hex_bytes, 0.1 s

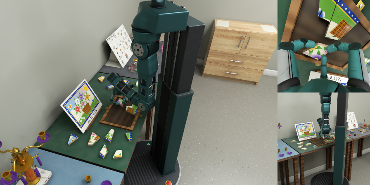R -98 912 1031, 12 98 -14, -25 -11 -96, 38, tips 0 -33 139, 15 8 131, -27 16 138. Base. Camera 952, 1 62 79, 100 -2 0

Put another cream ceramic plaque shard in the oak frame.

83783381080A8167A6D7E800800800800800800800800800800800800
